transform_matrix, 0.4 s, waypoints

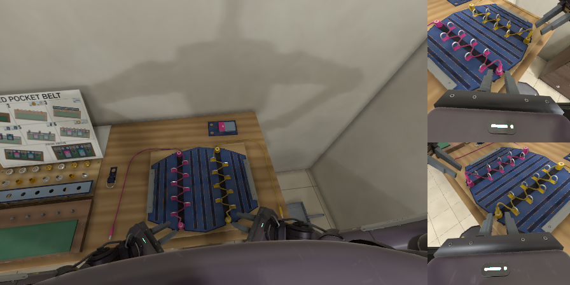R 267 -109 912, 44 63 -64, 81 -58 -2, 26. L 265 121 912, 44 -62 -64, -81 -59 1, 26. Base. Camera 126 -8 1592, 57 -7 -82, -12 -99 0
right matrix: 0.382 0.813 0.439 0.267 0.511 -0.582 0.632 -0.109 0.770 -0.017 -0.638 0.912; gripper: 0.026
left matrix: 0.387 -0.808 0.445 0.265 -0.514 -0.590 -0.623 0.121 0.766 0.013 -0.643 0.912; gripper: 0.026
base: 0.000 0.000 0.000

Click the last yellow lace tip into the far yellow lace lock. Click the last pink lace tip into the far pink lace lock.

right matrix: 0.687 0.670 0.281 0.271 0.524 -0.725 0.447 -0.170 0.503 -0.160 -0.849 0.921
left matrix: 0.687 -0.674 0.270 0.268 -0.550 -0.726 -0.412 0.197 0.474 0.135 -0.870 0.922
